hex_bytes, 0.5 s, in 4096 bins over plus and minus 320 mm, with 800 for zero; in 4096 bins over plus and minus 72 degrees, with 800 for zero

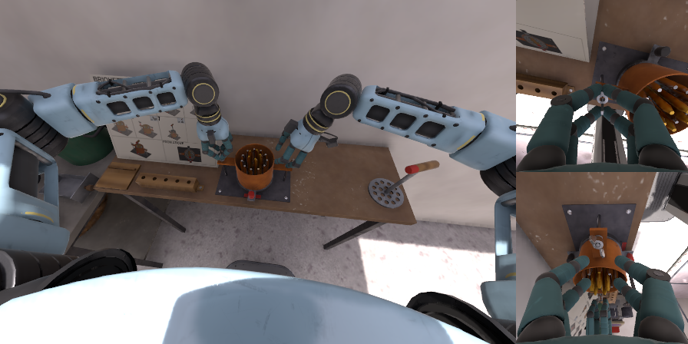R 77 409 318, -39 92 5, -12 0 -99, 33, tips 19 -25 131, 19 25 131, -19 25 131, -19 -25 131. L -121 428 348, 0 100 0, 100 0 10, 0, tips 19 7 129, 19 -6 131, -19 -6 131, -19 7 130. Base. Head 7 57. Camera 1370, 0 84 54, 100 0 0

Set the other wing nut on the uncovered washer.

800800800800800800B298008008008008008008008008008008008008017FF811800800800FFF800800800800800800800800800800800800800800800800800
